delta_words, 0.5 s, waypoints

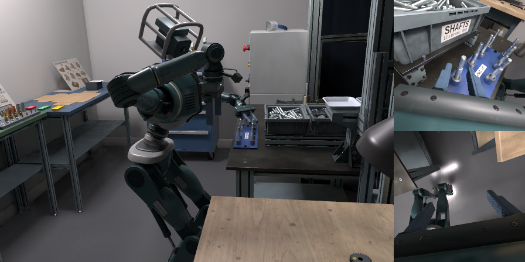R 45 312 1135, 0 100 0, -27 0 -96, 110. L 281 543 1843, 36 39 -85, -92 0 -39, 32. Base. Camera 1410, -1 30 95, 100 4 0

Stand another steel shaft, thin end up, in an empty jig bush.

R right 0 L right 17 up 121 near 18 tipaway 4 B500500500
